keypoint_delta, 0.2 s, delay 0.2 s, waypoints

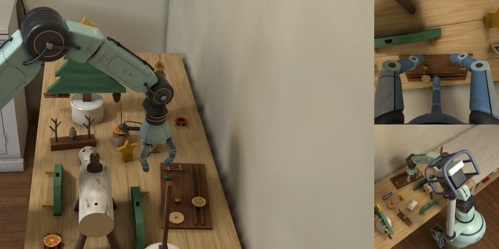R -18 1016 1272, 0 100 1, 48 -1 88, 62, tips 0 -39 147, 34 20 147, -34 19 146. Base. Camera 1147, 5 57 82, 100 -8 0

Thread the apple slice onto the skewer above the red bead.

R554530418495501498508500501t500499500i501500500m500500500 B500500500
